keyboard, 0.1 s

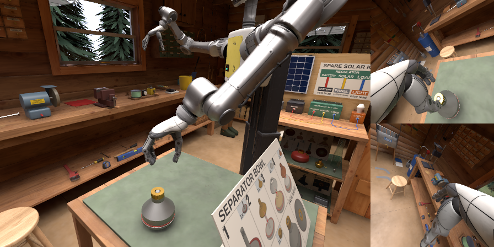R -209 -44 1363, -1 100 0, -99 -1 -12, 104, tips 9 -10 133, 25 112 135, 7 113 135, -11 113 131. L -59 301 529, -1 100 -1, 100 1 1, 51, tips 13 -17 134, 25 -85 136, 7 -85 135, -12 -85 131. Base. Camera 525, 1 33 94, 100 -2 0

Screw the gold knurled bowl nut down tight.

L> d8 r9 w7
